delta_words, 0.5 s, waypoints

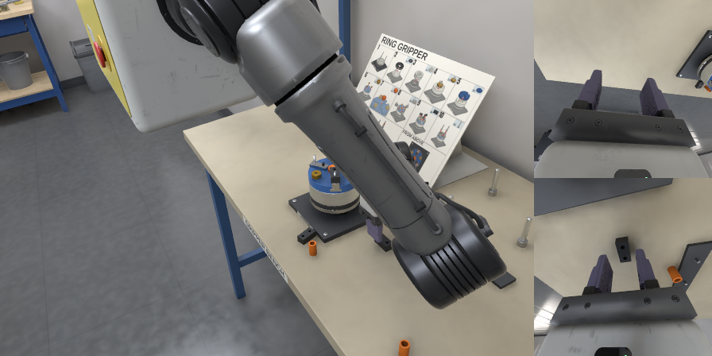R 179 649 692, 0 100 1, 90 0 44, 38. L -37 469 1132, 0 100 0, 41 0 -91, 60. Base. Camera 698, -7 58 82, 99 11 0

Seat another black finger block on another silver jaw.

R right 1 down 35 away 1 tipaway 0 L right 0 B500500500
